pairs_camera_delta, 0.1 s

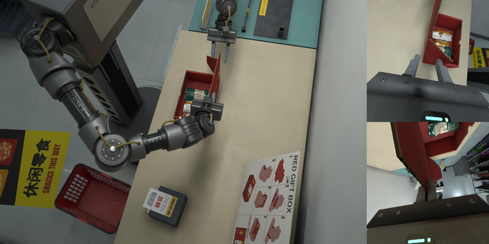R 107 -99 1212, 25 -58 78, -97 -19 17, 3. L 147 -261 1322, -8 88 46, -97 -18 18, 42. Base. Camera 1288, -9 -39 -91

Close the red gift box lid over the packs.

R: position x=+0 y=+0 z=+2 rotation rx=+0.0 ry=+0.2 rz=+0.2 grip=-2 | L: position x=-5 y=+19 z=-6 rotation rx=-3.1 ry=-0.6 rz=+0.3 grip=-1 | base forward=+0 left=+0 turn_left=+0.0
